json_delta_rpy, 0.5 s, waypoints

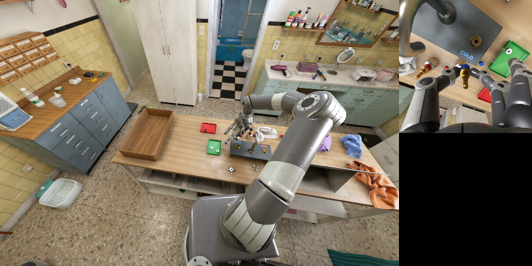R 629 -191 153, -1 1 -100, -20 98 1, 19, tips 0 -23 175, 30 101 174, 0 19 178, -30 101 174. Base. Camera 17 151 924, 63 -4 -77, -7 -100 0

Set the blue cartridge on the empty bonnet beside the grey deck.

{"arm": {"position": {"x": 44.6, "y": -9.3, "z": -39.2}, "rotation": {"roll": -0.5, "pitch": -0.5, "yaw": -0.5}, "grip": 0.03, "thumb": {"thumb_x": 0.0, "thumb_y": 14.5, "thumb_z": -5.8}, "index": {"index_x": 0.0, "index_y": -3.1, "index_z": 1.9}, "middle": {"middle_x": 0.0, "middle_y": -22.6, "middle_z": -9.9}, "ring": {"ring_x": 0.0, "ring_y": -6.4, "ring_z": 1.9}}, "base": {"forward": 0.1, "left": 0.0, "turn_left": 0.0}}
